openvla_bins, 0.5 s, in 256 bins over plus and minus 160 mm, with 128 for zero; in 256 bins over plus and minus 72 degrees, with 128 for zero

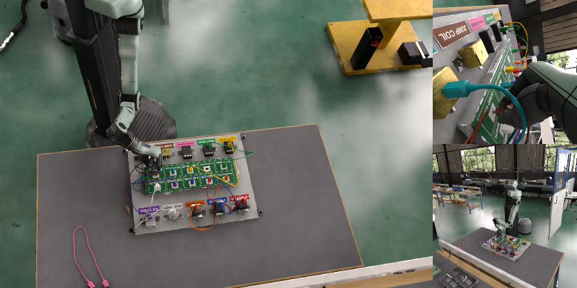R -278 123 2068, 14 89 42, 98 -17 4, 0, tips 13 44 149, 22 69 152, 8 54 75, -14 52 67. Base. Camera 2754, 8 -48 -87

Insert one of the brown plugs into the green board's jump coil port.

127 129 130 128 128 128 0 128 128 128 128 128 128 128 128 128 128 128 128 128 128 128
